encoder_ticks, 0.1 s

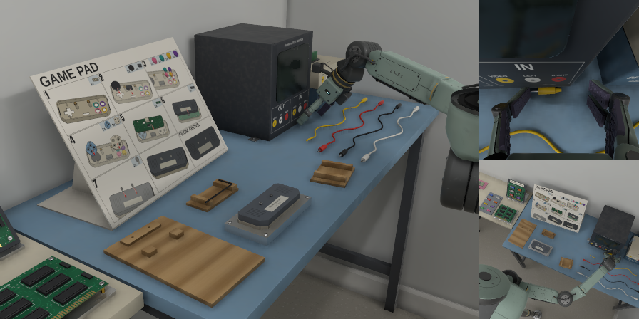R joints 83 84 -77 63 -91 63 -24, 769 -536 19, 61 -8 -79, -2 -100 9, 92. Torso joints 570. Base. Camera 152 703 487, 52 -75 -41, -82 -57 0
2996,3009,1175,2767,1009,2763,1777,92,570,0,0,2048

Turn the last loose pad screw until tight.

3008,3018,1158,2795,977,2757,1848,92,570,0,0,2048
